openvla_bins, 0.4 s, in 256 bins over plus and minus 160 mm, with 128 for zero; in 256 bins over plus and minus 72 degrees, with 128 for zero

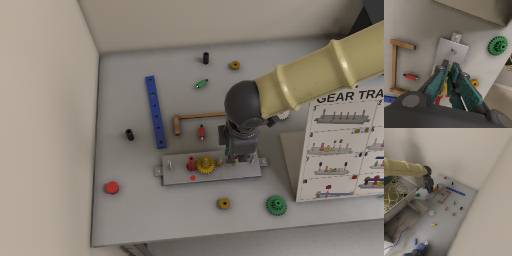R 108 64 819, 2 46 89, 9 88 -46, 8. Camera 829, -2 -46 -89

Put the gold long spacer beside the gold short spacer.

128 131 135 128 128 128 0
